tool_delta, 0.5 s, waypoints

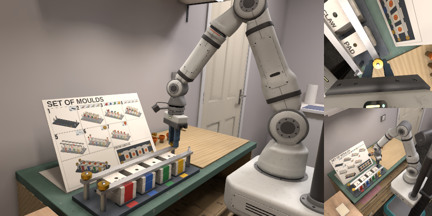R 66 315 930, 0 100 0, -46 0 89, 27. Base. Camera 1286, 1 18 98, 100 -6 0

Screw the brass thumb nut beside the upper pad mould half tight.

R500500500500500631495 B500500500
